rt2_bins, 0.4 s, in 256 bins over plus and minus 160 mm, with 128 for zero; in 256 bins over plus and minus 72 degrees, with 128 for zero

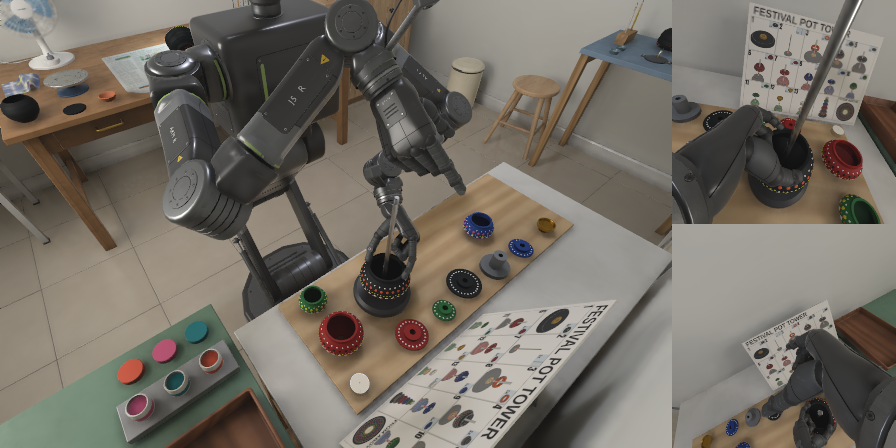R 511 4 1210, 39 63 -67, 76 -63 -17, 68, tips 15 -9 124, 15 103 125, 6 44 74, -10 40 66, -21 39 59. L 441 -16 893, 25 -69 -68, -94 -34 -1, 50, tips 15 -3 124, 15 -91 125, 6 -45 62, -10 -43 56, -22 -42 51. Base. Camera 741 -383 1515, -55 41 -73, 61 79 -1

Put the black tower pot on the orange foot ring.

0 111 194 120 116 127 131 75 128 128 128 128 128 128 128 128 128 128 128 128 128 128 128 128 129 128 128 128 128 164 128 128 128 128 128 128 128 128 128 128 128 128 128 128 128 128 128 128
